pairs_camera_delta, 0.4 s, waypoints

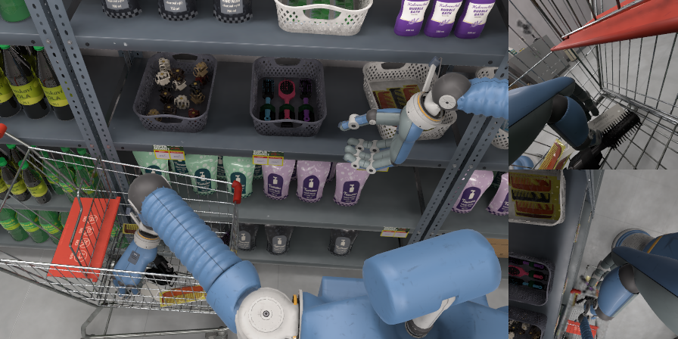R 265 -92 1273, -84 -1 54, 39 69 61, 44, tips 27 40 198, 37 109 199, 7 110 200, -22 111 194. L -449 419 1739, -4 61 79, 51 -67 54, 40, tips 27 -42 198, 42 -108 200, 11 -108 200, -18 -65 107. Camera 2133, 0 -62 -78

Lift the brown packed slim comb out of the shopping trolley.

R: position x=+0 y=+0 z=+0 grip=+1 thumb thumb_x=+0 thumb_y=+0 thumb_z=+0 index index_x=+0 index_y=+0 index_z=+0 middle middle_x=+0 middle_y=+0 middle_z=+0 | L: position x=+0 y=+0 z=+0 rotation rx=-0.1 ry=-0.1 rz=+0.1 grip=-10 thumb thumb_x=+0 thumb_y=-6 thumb_z=+1 index index_x=+0 index_y=+5 index_z=+0 middle middle_x=+0 middle_y=+5 middle_z=+0 ring ring_x=+0 ring_y=+0 ring_z=-1
